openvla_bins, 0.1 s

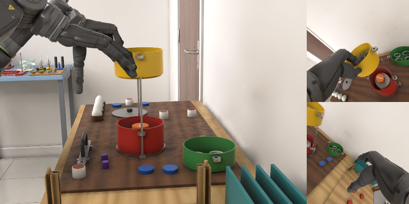R -105 -48 853, 26 92 30, 93 -33 18, 96, tips 15 -12 123, 21 106 124, 4 106 125, -13 107 122, -28 104 102. L -113 -135 1168, 36 84 41, -78 51 -36, 0, tips 15 -41 123, 23 -52 125, 7 -54 125, -10 -43 56, -22 -41 51. Base. Camera 456, -2 -97 -24

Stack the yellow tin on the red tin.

128 128 128 128 128 128 255 128 128 128 128 128 128 128 128 128 128 128 128 128 128 128 128 137 130 128 128 128 0 128 128 128 128 128 128 128 128 128 128 128 128 128 128 128 128 128 128
